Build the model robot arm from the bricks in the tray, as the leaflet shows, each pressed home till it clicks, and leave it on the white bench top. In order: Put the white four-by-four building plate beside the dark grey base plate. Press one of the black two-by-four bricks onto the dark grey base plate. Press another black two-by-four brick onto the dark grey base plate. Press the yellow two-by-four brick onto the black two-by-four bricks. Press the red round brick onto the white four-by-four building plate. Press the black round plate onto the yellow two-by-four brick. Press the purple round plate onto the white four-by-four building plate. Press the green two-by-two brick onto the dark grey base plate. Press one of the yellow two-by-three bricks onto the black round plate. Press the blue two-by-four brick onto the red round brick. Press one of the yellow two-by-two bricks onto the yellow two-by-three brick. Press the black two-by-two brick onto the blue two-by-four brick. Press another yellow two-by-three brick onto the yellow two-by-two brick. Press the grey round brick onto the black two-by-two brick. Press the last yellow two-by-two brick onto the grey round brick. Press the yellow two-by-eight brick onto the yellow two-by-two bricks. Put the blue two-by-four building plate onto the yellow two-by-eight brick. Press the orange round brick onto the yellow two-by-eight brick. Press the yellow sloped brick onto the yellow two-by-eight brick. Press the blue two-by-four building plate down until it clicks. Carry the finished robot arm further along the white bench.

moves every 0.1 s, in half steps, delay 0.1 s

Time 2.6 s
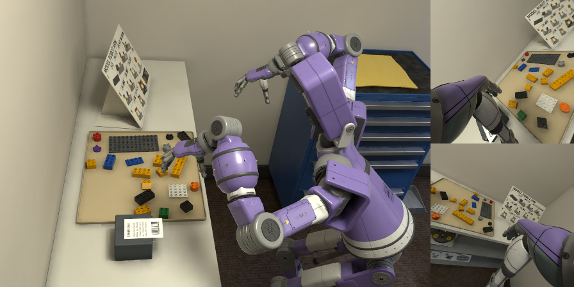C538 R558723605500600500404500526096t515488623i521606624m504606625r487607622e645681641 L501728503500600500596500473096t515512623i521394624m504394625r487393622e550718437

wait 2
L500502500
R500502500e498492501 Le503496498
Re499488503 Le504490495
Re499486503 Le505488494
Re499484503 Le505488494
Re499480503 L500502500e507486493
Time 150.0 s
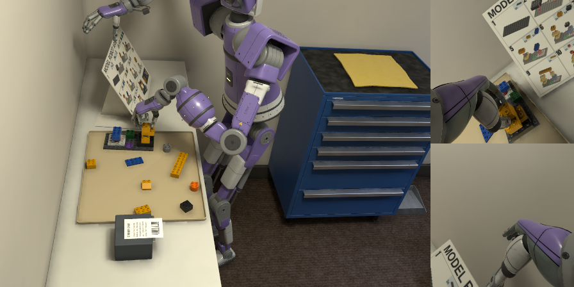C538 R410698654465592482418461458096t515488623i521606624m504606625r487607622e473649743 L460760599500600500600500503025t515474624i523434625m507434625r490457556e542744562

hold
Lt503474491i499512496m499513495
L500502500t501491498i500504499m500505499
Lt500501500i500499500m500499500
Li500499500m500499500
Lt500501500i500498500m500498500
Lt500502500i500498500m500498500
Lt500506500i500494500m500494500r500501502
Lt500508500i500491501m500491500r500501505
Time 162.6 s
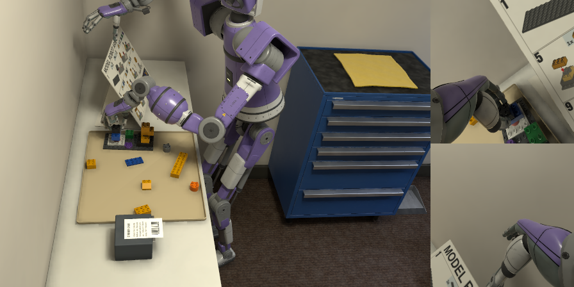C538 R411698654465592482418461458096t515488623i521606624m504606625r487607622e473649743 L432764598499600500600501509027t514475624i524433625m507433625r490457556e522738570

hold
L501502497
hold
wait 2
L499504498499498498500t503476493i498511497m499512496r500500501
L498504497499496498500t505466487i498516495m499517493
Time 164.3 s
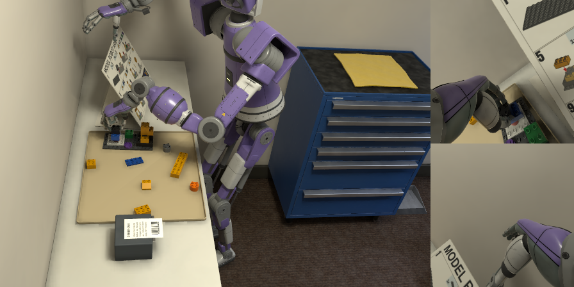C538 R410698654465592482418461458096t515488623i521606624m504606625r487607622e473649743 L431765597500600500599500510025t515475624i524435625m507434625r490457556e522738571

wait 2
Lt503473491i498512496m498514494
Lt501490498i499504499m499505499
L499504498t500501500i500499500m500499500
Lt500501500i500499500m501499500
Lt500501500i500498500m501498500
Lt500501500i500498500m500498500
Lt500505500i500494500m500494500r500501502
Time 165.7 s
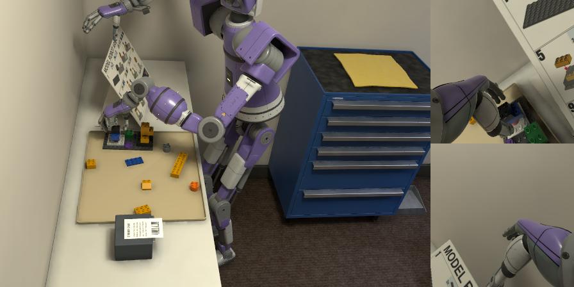C538 R410698654465592482418461458096t515488623i521606624m504606625r487607622e473649743 L431766597500600500599500510057t515490624i524417625m506418626r490460562e522738571

Li500499500
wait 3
L500498500
L500494500
L502490496
L509482484500498500500
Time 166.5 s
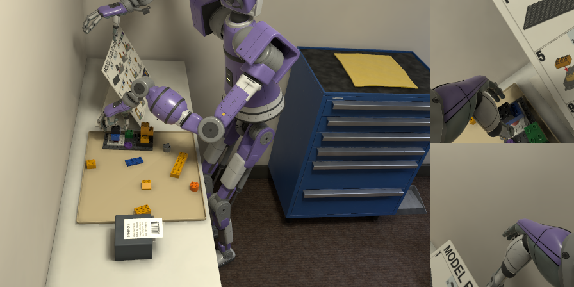C538 R410698654465592482418461458096t515488623i521606624m504606625r487607622e473649743 L431765597500600500599500510061t515491624i524415625m506415626r490460566e521738571

L514476467500496500500
L523486438500492500500
L531500418500490500500
L537506409500488500500
L538508406500488500500
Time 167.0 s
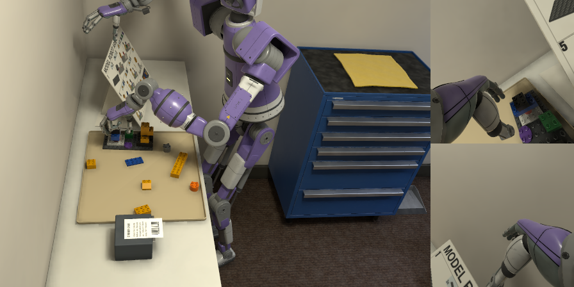C538 R410698654465592482418461458096t515488623i521606624m504606625r487607622e473649743 L436761585500600500599500515061t515491624i524415625m506415626r490460566e527738564

L536508408502488499500e552492452
L536508408500488500500
L537508409500488500500
L537508409500488500500
L538508406499488498500
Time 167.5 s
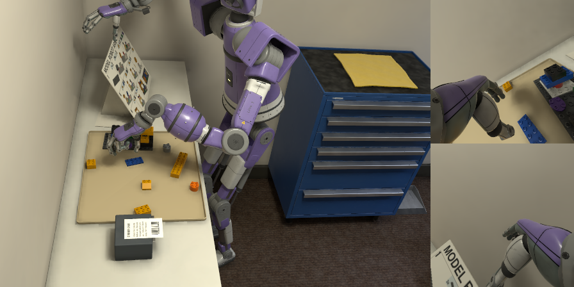C538 R410698654465592482418461458096t515488623i521606624m504606625r487607622e473649743 L447763560500600500596500527061t515491624i524415625m506415626r490460566e542736552

L535508409500488500500
L536508410500488500500
L536506410500490500500
L536506410500490500500
L538508406500488500500
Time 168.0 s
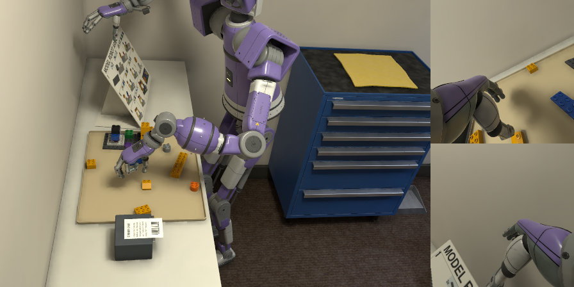C538 R410698654465592482418461458096t515488623i521606624m504606625r487607622e473649743 L457765534500600500593500537061t515491624i524415625m506415626r490460566e554732544

L537508409500488500500
L535508413499488498500
L528510428497490499500
L520514450498494501500
L513516472500496500500
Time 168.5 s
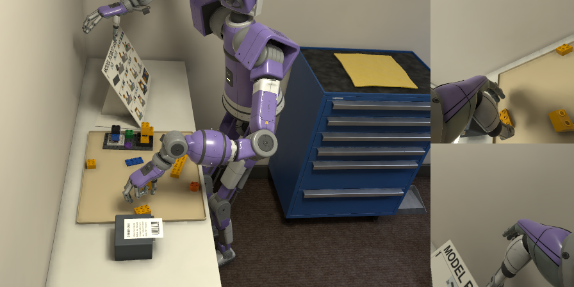C538 R410698654465592482418461458096t515488623i521606624m504606625r487607622e473649743 L467768511500600500588500547061t515491624i524415625m506415626r490460566e561728540

L505512487
L501508494
L501504497
hold
hold
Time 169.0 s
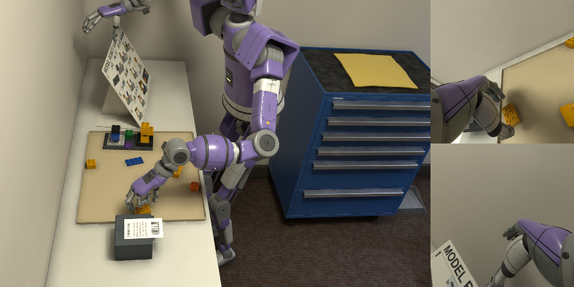C538 R410698654465592482418461458096t515488623i521606624m504606625r487607622e473649743 L469770506500600500588500548061t515491624i524415625m506415626r490460566e562728540

hold
L500518500
L500534500
L498534501
L498522501
L500512500
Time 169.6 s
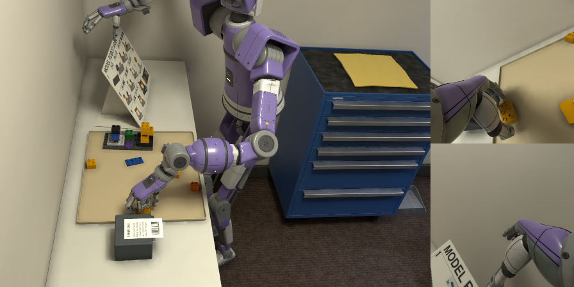C538 R410698654465592482418461458096t515488623i521606624m504606625r487607622e473649743 L469776506500600500588500548061t515491624i524415625m506415626r490460566e561729541

L500506500
hold
hold
hold
Lt500495500i500505500m500505500
hold
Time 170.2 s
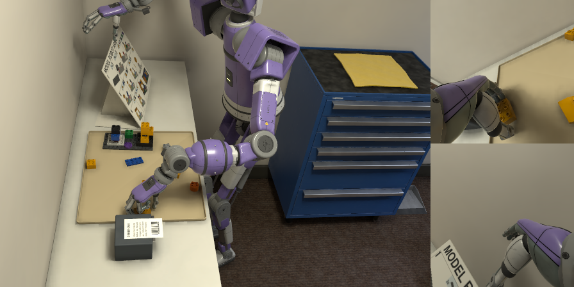C538 R410698654465592482418461458096t515488623i521606624m504606625r487607622e473649743 L469778506500600500588500548061t515491624i524415625m506415626r490460566e561730541

Lt500495500i500505500m500505500
Lt500496500i500505500m500506500
Lt500496500i500505500m500506500
Lt500496500i500505500m500506500
Lt500496500i500505500m500506500
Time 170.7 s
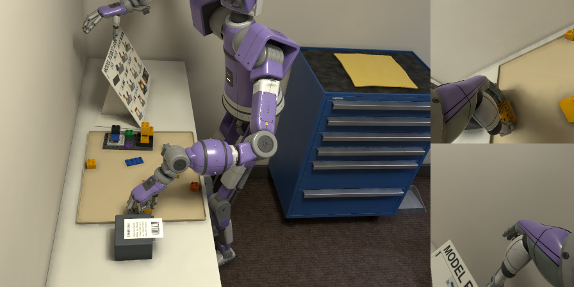C538 R410698654465592482418461458096t515488623i521606624m504606625r487607622e473649743 L469778506500600500588500548046t515485624i524424625m506424626r490460566e561730541

Lt500499500i500501500m500501499
Lt500493499i500502499m500503498r500500499
Lt501487498i499504499m500505498r500500497
Lt501484497i499506499m500507498
Lt501486498r500500497
Lt500486498i499508499m500509498r500500497
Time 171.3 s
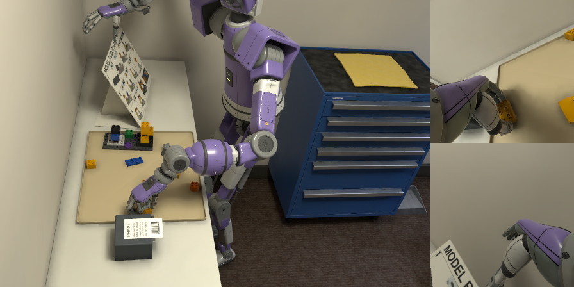C538 R410698654465592482418461458096t515488623i521606624m504606625r487607622e473649743 L469778506500600500588500548043t515483624i524425625m506425625r490460563e561730541

hold
Lr500500497
hold
Lm500507498r500499497
L499492506
L498478516500502500500
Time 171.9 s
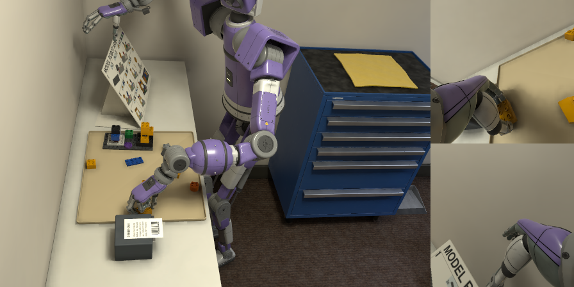C538 R410698654465592482418461458096t515488623i521606624m504606625r487607622e473649743 L469778506500600500588500548043t515484624i523426625m506426625r490459559e561730541

L497468538500506500500t501485497r500499498
L492468571500510500500
L490472589500512500500
L489474594500514500500
L488474593502514499500
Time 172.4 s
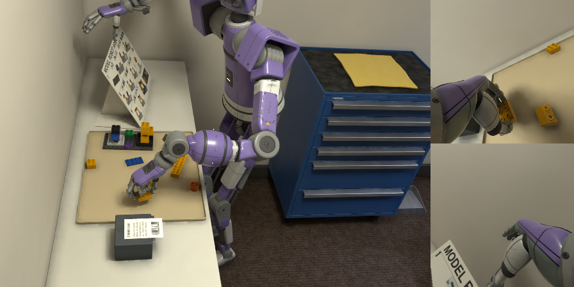C538 R410698654465592482418461458096t515488623i521606624m504606625r487607622e473649743 L467770520500600499591500542043t515483624i523426625m506426625r490458556e563730542

L488476596502514499500
L488476596502512499500e484508508
L489474594500512500500
L489474594500514500500
L489476597502514499500
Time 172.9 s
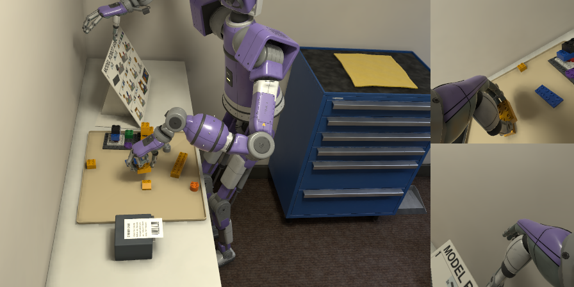C538 R410698654465592482418461458096t515488623i521606624m504606625r487607622e473649743 L464763546500600499595500531043t515483624i523426625m506426625r490458556e559733545

L488476596502514499500
L488474596500514500500
L490476592500514500500
L489474594502514499500
L489474597502514499500
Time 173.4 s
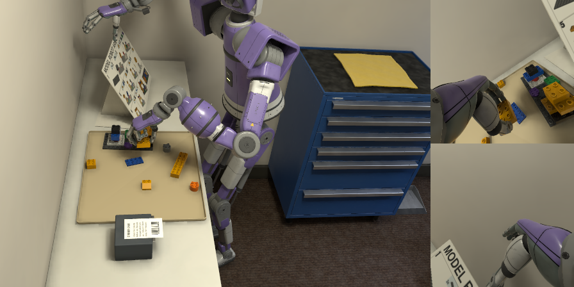C538 R410698654465592482418461458096t515488623i521606624m504606625r487607622e473649743 L461756573500600499598500518043t515483624i523426625m506426625r490458556e549738551

L489474597500514500500
L491482583500512500500
L493494561502508499500
L494504538502506499500
L497510521
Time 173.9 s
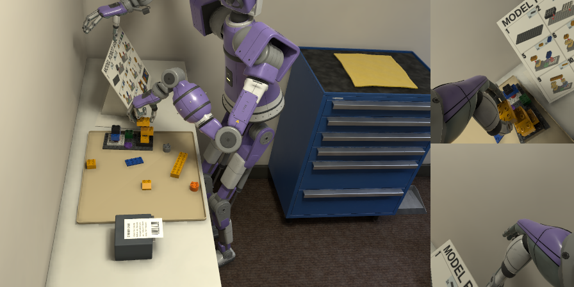C538 R410698654465592482418461458096t515488623i521606624m504606625r487607622e473649743 L458751596500600500600500507043t515483624i523426625m506426625r490458556e536740560

L500510507
L499508503501500502500
hold
hold
hold
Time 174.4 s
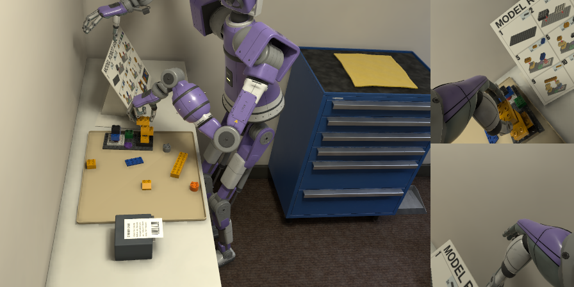C538 R410698654465592482418461458096t515488623i521606624m504606625r487607622e473649743 L457753599500600500600500505043t515483624i523426625m506426625r490458556e536741562

L500506500500498500500
L500510500
L500508500500498500500
L500504500
hold
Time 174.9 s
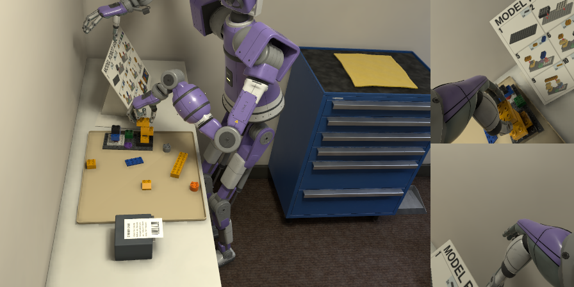C538 R410698654465592482418461458096t515488623i521606624m504606625r487607622e473649743 L457754599500600500600500507043t515483624i523426625m507426625r490458556e536742562

hold
L500502500
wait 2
L500510500t502476495i500511498m499512497r500499501
L500516500t504465490i499517496m499517495
L500518500t504464490
L500518500t504464489i498517496m499518494
